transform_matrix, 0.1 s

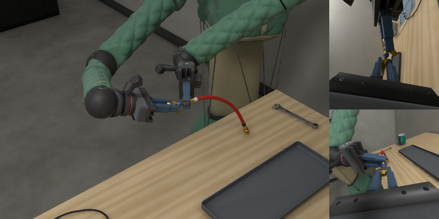R 805 -376 988, -27 91 -32, 96 29 1, 15. L 792 -333 989, 99 -7 -11, -11 -1 -99, 15. Camera 1721 -398 1663, -80 0 -60, 4 100 -5
right matrix: -0.102 0.958 -0.267 0.805 0.306 0.286 0.908 -0.376 0.946 0.011 -0.323 0.988; gripper: 0.015
left matrix: -0.071 -0.110 0.991 0.792 -0.997 -0.005 -0.072 -0.333 0.013 -0.994 -0.109 0.989; gripper: 0.015

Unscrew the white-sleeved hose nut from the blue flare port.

right matrix: -0.102 0.958 -0.268 0.806 0.303 0.286 0.909 -0.375 0.947 0.011 -0.320 0.988; gripper: 0.000
left matrix: -0.066 -0.123 0.990 0.792 -0.998 -0.010 -0.067 -0.333 0.019 -0.992 -0.122 0.989; gripper: 0.000
